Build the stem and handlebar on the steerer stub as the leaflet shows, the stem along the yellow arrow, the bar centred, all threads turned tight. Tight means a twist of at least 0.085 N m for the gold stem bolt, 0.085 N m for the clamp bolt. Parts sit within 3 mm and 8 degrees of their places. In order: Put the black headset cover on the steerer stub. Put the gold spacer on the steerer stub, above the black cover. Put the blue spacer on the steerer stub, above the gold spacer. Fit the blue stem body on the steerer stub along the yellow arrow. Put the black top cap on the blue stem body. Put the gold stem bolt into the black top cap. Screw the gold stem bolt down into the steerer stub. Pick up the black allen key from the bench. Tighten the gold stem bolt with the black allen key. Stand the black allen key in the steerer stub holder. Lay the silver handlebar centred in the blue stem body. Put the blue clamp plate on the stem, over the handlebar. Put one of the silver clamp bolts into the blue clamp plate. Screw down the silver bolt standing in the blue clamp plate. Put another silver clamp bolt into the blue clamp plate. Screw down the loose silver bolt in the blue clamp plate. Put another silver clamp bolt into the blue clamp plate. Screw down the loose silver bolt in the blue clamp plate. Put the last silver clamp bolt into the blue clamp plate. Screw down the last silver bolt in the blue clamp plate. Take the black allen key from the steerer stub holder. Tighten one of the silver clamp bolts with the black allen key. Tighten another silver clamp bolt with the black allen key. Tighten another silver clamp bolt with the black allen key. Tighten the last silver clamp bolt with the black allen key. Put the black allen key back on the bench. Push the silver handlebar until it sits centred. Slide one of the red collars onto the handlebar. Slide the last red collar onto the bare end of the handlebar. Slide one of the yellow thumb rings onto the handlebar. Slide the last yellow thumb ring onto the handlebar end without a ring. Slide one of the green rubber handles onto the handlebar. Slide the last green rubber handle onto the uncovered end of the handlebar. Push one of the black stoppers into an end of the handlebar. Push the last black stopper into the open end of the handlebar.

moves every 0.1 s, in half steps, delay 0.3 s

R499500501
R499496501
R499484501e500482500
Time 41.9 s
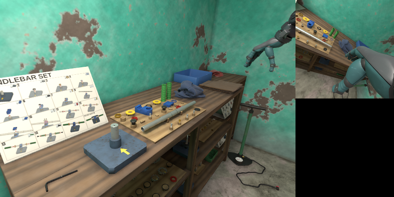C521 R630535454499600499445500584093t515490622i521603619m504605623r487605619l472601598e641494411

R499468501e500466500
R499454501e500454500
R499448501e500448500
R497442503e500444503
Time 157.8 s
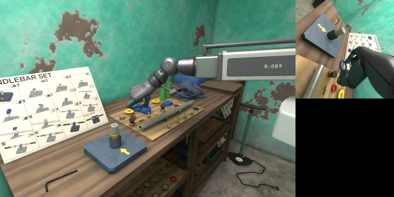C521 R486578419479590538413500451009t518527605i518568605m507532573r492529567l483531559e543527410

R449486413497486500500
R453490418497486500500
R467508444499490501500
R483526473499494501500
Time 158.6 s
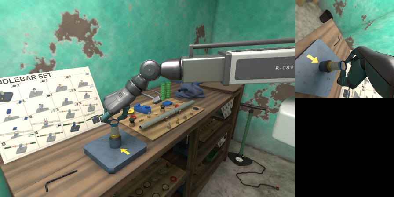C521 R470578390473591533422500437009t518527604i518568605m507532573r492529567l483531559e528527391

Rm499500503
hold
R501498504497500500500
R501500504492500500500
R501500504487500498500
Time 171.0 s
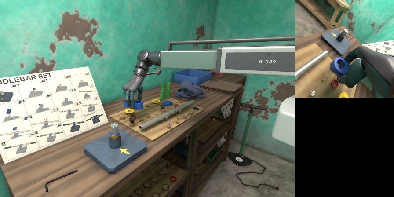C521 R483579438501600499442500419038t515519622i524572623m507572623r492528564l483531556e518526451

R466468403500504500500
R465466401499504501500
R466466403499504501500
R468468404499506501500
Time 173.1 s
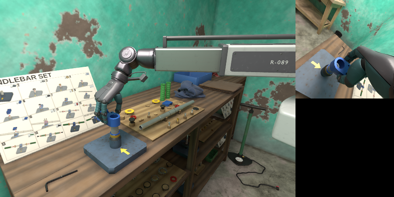C521 R466573392497600503435500424038t516519622i524572623m507572623r492529563l483531556e508521408

R501504504500498500500
R501504501
R501502501
R500502503
hold
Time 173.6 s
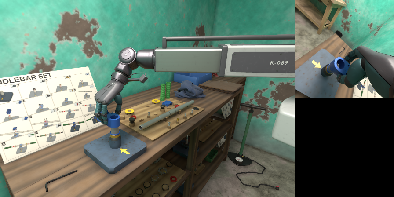C521 R467574392497600503436501423038t516519622i524572623m507572623r492529563l483531556e508521408

hold
R501498501
hold
hold
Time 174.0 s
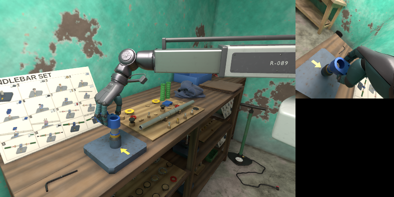C521 R466575392497600503436501423038t516519622i524572623m507572623r492529563l483531556e508522409

R503502503
R503508503
R500516503
R500522503
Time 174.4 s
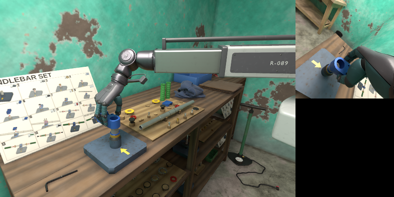C521 R467575392497600503436501423038t516519622i524572623m507572623r492529563l483531556e508523408

R501522501
R501518501
R500508503
hold
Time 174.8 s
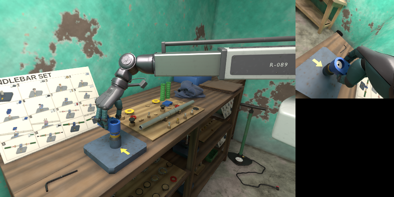C521 R467579392497600503436501423038t516519622i524572623m507572623r492529563l483531556e508525409

hold
R501500501t501524493i499487497m499488496r500500499
Rt500508499i500496500m500496499r500500499
Rt500499500i500501500m500501500r499500500
Rr499500500
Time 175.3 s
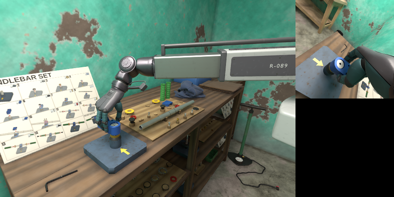C521 R467581392497600503436501423038t516519622i524572623m507572623r492529563l483531556e508528408

Rt501500500i500501500m500501500r500500499
Rt501500500i500501500r500500499
Rt500498500i500503500m500503500r500500501l500500501
Rt500495500i500506500m500507500r500500503l500499504
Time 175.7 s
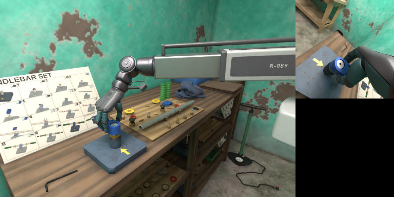C521 R467581392497600503436501423043t516516622i524574623m507574623r492528564l483531556e508528408

Rt499493500i500509500m500509500r500501506l500500508
Ri500509500m500508500l500500506
Rt499498500r499502508l500501508
Rr499502506l500501505
R500496503r500502506l500502504
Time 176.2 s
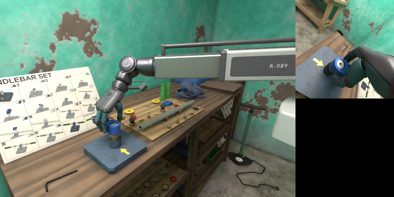C521 R467581392497600503436501423058t516510622i524583623m507583623r492529570l482531562e508528408

R500478503r500501503l500501502
R500458503l500501502
R501448501r500500501l500500503
R503452503l500500503
